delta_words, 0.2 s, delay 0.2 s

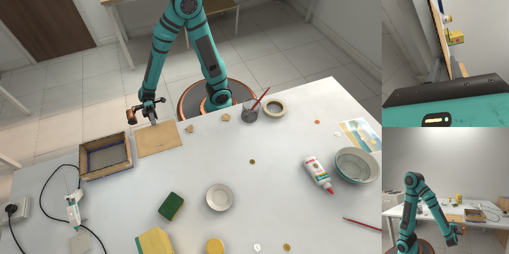R -281 889 630, 29 0 -96, 0 -100 0, 23. Base. Camera 890, -8 82 56, 99 10 0

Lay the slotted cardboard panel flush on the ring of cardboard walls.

R right 1 up 8 tipaway 0 close 23 B500500500
